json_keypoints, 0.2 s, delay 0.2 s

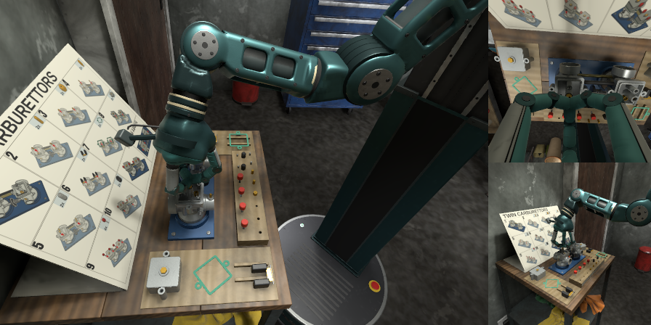R 484 -247 119, -1 0 -100, -91 -41 1, 0, tips 0 -6 136, 6 3 136, -6 3 136. Base. Camera 656 40 520, -52 -46 -72, -72 69 8
{"arm": {"points": [485.3, -246.3, 238.8, 493.5, -242.7, 118.8, 475.3, -251.0, 118.9], "thumb": [0.0, -6.5, 135.9], "index": [6.0, 3.5, 135.7], "middle": [-5.9, 3.4, 136.0]}, "base": [0.0, 0.0, 0.000]}

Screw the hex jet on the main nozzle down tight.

{"arm": {"points": [487.6, -247.8, 238.5, 489.0, -238.2, 118.4, 486.1, -258.0, 118.5], "thumb": [0.0, 3.5, 128.9], "index": [-8.0, -4.5, 124.7], "middle": [8.1, -4.6, 125.0]}}
